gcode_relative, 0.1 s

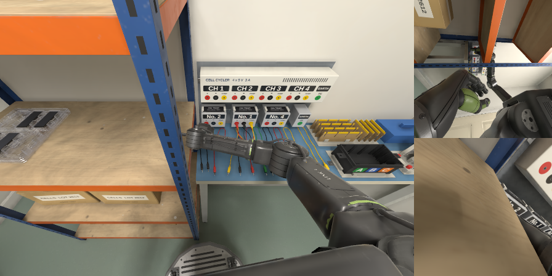R 596 -63 32, 20 -7 -98, 90 -37 22, 2, tips 15 35 124, 16 58 125, 6 46 77, -10 40 66, -22 39 60. L 68 213 47, -6 -74 66, -96 22 15, 10, tips 15 -34 125, 21 -59 126, 4 -59 126, -13 -60 122, -28 -62 109. Base. Head -9 49. Camera 91 -10 609, 66 -10 -75, -15 -99 0

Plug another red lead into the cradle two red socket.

T1 G91 G1 X-1.8 Y-0.3 Z0.9 A0.0 B0.0 C0.0 S5.4
T2 G91 G1 X0.0 Y0.0 Z0.0 A0.0 B0.0 C0.0 S9.8
